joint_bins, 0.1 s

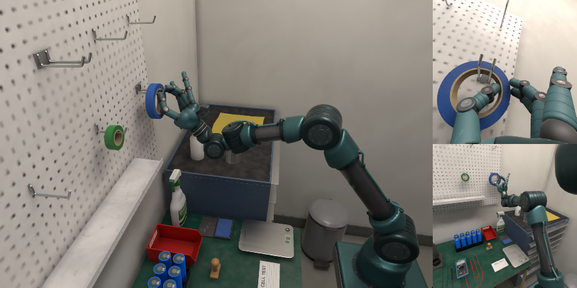R joints 11 35 84 -16 -74 61, 807 -112 1378, 69 -6 72, -30 -93 21, 17, tips 0 -19 143, 35 89 140, 12 16 145, -12 18 146, -35 80 144. Camera 465 756 1779, 16 -82 -55, -98 -19 0

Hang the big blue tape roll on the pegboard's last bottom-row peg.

130 124 135 120 127 121 83 128 130 128 128 132 124 128 128 128 128 128 128 128 130 126
